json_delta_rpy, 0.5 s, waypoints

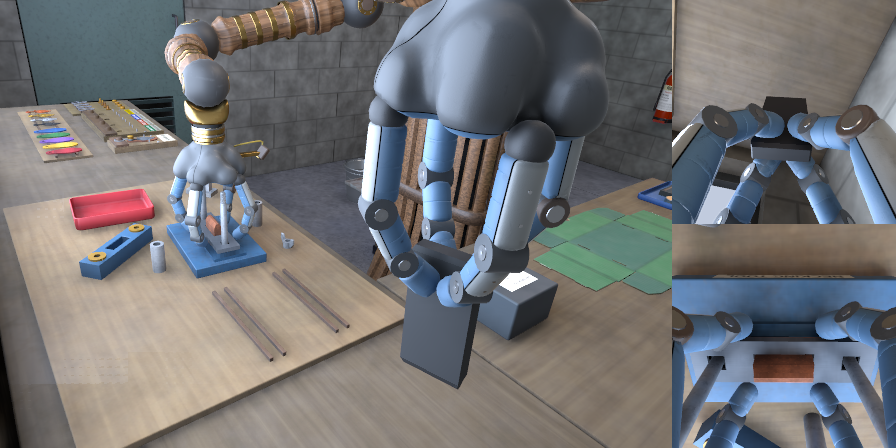R 651 41 918, -1 0 -100, 76 65 0, 81, tips 0 -50 179, 50 0 179, 0 50 179, -50 0 179. L 745 682 1192, 0 -1 -100, -88 47 0, 17, tips 0 19 178, 17 3 177, -4 -18 178, -19 -4 177. Base. Camera 990 857 1362, -56 -70 -44, -80 60 7

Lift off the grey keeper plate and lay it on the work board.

{"right": {"position": {"x": 0.0, "y": 0.0, "z": -2.0}, "rotation": {"roll": -0.3, "pitch": -0.2, "yaw": 0.0}, "thumb": {"thumb_x": 0.0, "thumb_y": -0.1, "thumb_z": 0.0}, "index": {"index_x": 0.6, "index_y": 0.0, "index_z": -0.1}, "middle": {"middle_x": -0.2, "middle_y": 0.4, "middle_z": -0.1}, "ring": {"ring_x": -0.9, "ring_y": 0.0, "ring_z": -0.2}}, "left": {"position": {"x": -0.5, "y": -0.6, "z": 2.7}, "rotation": {"roll": 0.6, "pitch": -0.2, "yaw": 0.7}, "grip": 0.01, "thumb": {"thumb_x": -3.0, "thumb_y": -16.9, "thumb_z": -10.0}, "index": {"index_x": -15.2, "index_y": -13.8, "index_z": -9.2}, "middle": {"middle_x": 15.0, "middle_y": 20.0, "middle_z": -12.0}, "ring": {"ring_x": 16.9, "ring_y": 15.2, "ring_z": -10.0}}, "base": {"forward": 0.3, "left": 0.1, "turn_left": 0.0}}
